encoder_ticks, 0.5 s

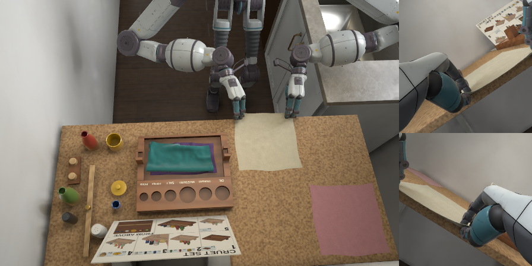R joints 51 48 -56 140 -19 -69 68, 599 -80 12, 59 12 -80, 79 12 60, 0, tips 21 52 150, 29 69 153, 6 68 153. L joints 99 61 -109 142 -21 -75 100, 595 141 13, 60 -8 -80, -79 11 -61, 0, tips 22 -52 151, 30 -70 155, 6 -66 153. Torso joints 436. Base. Camera 1215 -303 1214, -40 4 -91, 3 100 3
2626,2595,1415,3640,1835,1265,2825,0,21,52,150,29,69,153,6,68,153,3174,2744,804,3659,1807,1190,3189,0,22,-52,151,30,-70,155,6,-66,153,436,0,0,2048

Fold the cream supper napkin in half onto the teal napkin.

2657,2587,1426,3653,1898,1222,2794,1,22,54,149,30,66,152,6,68,153,3211,2744,816,3673,1887,1185,3163,0,22,-56,150,29,-63,152,6,-65,154,436,0,0,2048
